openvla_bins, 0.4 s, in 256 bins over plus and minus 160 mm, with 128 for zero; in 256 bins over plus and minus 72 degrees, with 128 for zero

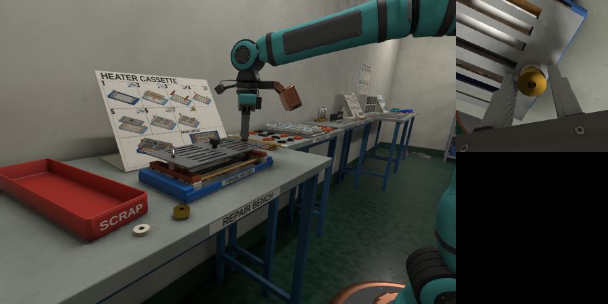R 52 -58 715, -4 97 25, 1 -25 97, 36. Camera 217, 3 -97 -25

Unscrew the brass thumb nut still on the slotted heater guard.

128 128 128 129 107 122 0
